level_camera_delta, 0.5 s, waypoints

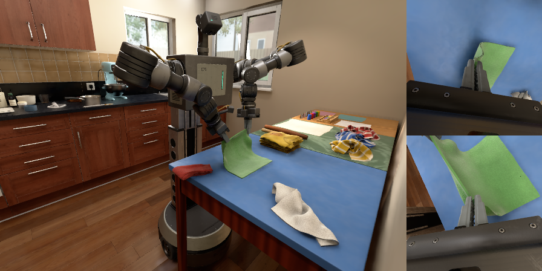R 112 301 822, 49 79 37, 41 16 -90, 4. L 240 302 951, 3 99 -17, 69 -14 -71, 3. Base. Camera 1266, 1 33 94, 100 -2 0

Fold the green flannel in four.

R512501489504509506496 L512501488509500509499 B500500500
